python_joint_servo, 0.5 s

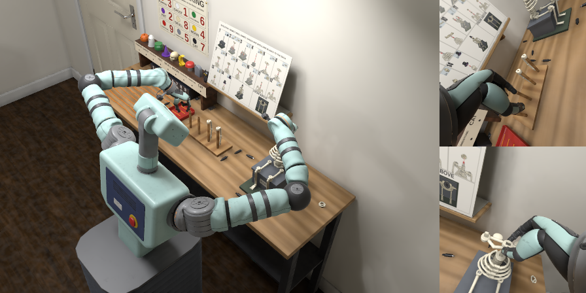R joints 93 57 -63 95 89 -80 103, 623 -106 271, 9 37 -92, 98 -18 2, 7, tips 13 25 104, 13 51 106, 5 38 54. L joints 71 103 -66 108 128 -52 -5, 488 374 192, 0 -1 -100, -82 58 0, 13, tips 12 -21 104, 13 -58 106, 5 -36 62. Torso joints 213. Base. Camera -436 -876 1409, 50 54 -68, 74 -67 1
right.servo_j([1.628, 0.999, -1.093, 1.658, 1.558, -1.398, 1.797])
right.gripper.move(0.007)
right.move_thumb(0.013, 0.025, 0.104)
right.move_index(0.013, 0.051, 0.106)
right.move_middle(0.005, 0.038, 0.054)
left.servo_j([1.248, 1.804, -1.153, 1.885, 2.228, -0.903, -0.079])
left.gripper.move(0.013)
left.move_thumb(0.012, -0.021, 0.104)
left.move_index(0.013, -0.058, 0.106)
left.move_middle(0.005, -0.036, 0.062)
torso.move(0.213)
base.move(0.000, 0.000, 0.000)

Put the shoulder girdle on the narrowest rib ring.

right.servo_j([1.550, 0.987, -1.110, 1.686, 1.455, -1.337, 1.813])
right.gripper.move(0.000)
right.move_thumb(0.013, 0.031, 0.103)
right.move_index(0.014, 0.045, 0.104)
left.gripper.move(0.014)
left.move_thumb(0.012, -0.020, 0.104)
left.move_index(0.013, -0.057, 0.105)
left.move_middle(0.005, -0.037, 0.062)
